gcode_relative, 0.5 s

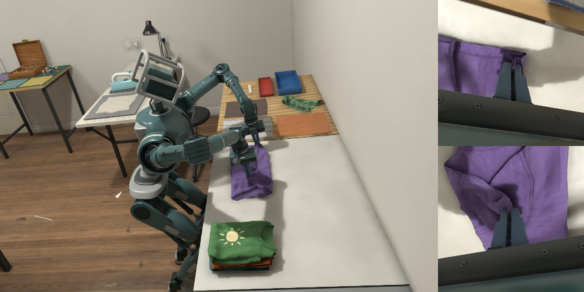R 404 -159 51, 16 1 -99, -99 0 -16, 4. L 450 129 28, 14 -1 -99, 99 1 14, 3. Base. Camera 475 -1387 950, -13 85 -51, 99 6 -14

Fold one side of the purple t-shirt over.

T1 G91 G1 X-18.2 Y-3.7 Z-5.5 A-0.2 B3.2 C0.0 S6.0
T2 G91 G1 X-2.3 Y1.2 Z-1.3 A-0.1 B2.9 C0.0 S5.2
